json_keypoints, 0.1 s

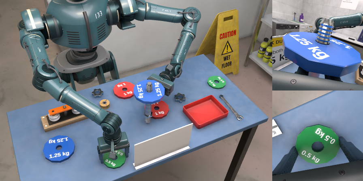R 595 -71 12, 1 0 -100, -14 -99 0, 93. L 482 132 167, 50 -86 -1, -86 -50 0, 27. Base. Camera 1267 -283 1056, -66 30 -69, 42 91 0
{"right": {"points": [593.7, -71.3, 132.1, 602.7, -15.7, 12.1, 586.5, -127.2, 12.1]}, "left": {"points": [421.9, 235.5, 168.4, 461.9, 120.0, 166.8, 502.3, 143.5, 166.6]}, "base": [0.0, 0.0, 0.000]}

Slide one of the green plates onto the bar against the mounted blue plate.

{"right": {"points": [593.7, -71.1, 132.6, 601.1, -26.4, 12.5, 588.0, -116.5, 12.7]}, "left": {"points": [421.9, 235.2, 168.7, 470.0, 124.3, 167.0, 494.2, 138.4, 166.7]}}
